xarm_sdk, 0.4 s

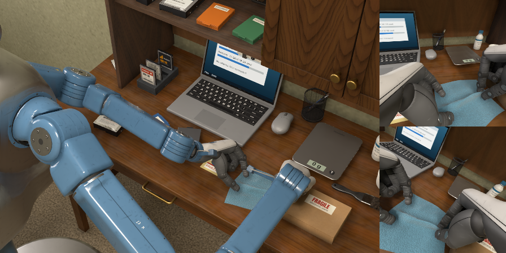R 540 -629 787, -3 20 -98, 100 9 -1, 0, tips 21 55 177, 23 74 179, 9 64 89, -15 61 80, -31 59 72. L 528 -499 788, 4 -56 -83, -100 -9 1, 26, tips 21 -33 177, 22 -98 179, 9 -62 101, -14 -57 93, -30 -56 83. Camera -465 -1047 2204, 56 42 -72, 58 -82 -3
right.set_servo_cartesian([540.3, -629.4, 787.3, -179.2, -11.7, 94.9])
right.set_gripper_position(0)
right.move_thumb(21.0, 55.0, 177.3)
right.move_index(23.4, 74.1, 178.7)
right.move_middle(8.8, 63.9, 89.0)
right.move_ring(-14.8, 61.3, 79.6)
right.move_little(-31.2, 59.2, 72.3)
left.set_servo_cartesian([528.3, -499.3, 787.7, 179.0, -34.3, -84.5])
left.set_gripper_position(164)
left.move_thumb(21.2, -32.5, 176.9)
left.move_index(21.8, -98.5, 178.8)
left.move_middle(8.9, -61.7, 101.0)
left.move_ring(-13.9, -57.0, 92.7)
left.move_little(-30.2, -55.8, 83.1)

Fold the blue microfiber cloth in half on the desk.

right.set_servo_cartesian([539.4, -625.1, 805.1, -179.3, -14.9, 94.9])
right.move_thumb(22.9, 73.0, 171.3)
right.move_index(26.4, 56.1, 171.7)
right.move_middle(8.8, 64.9, 88.0)
right.move_ring(-14.8, 62.3, 77.6)
right.move_little(-31.2, 60.2, 71.3)
left.set_servo_cartesian([528.8, -499.6, 790.1, 179.1, -34.2, -84.6])
left.set_gripper_position(184)
left.move_thumb(20.7, -31.1, 176.8)
left.move_index(21.5, -101.8, 178.5)
left.move_middle(9.0, -61.7, 104.7)
left.move_ring(-14.0, -56.6, 93.0)
left.move_little(-30.2, -55.7, 84.9)
